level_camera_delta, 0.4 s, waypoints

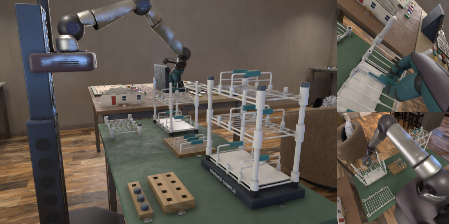R 31 222 1590, -1 100 3, -36 -3 93, 9, tips 15 33 124, 23 57 125, 7 57 126, -10 42 56, -21 41 52. Base. Camera 481, 0 23 97, 100 1 0

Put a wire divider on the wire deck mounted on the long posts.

R500500501500500500504t500498500i500502500m500502500r500500499l501500500 B500500500
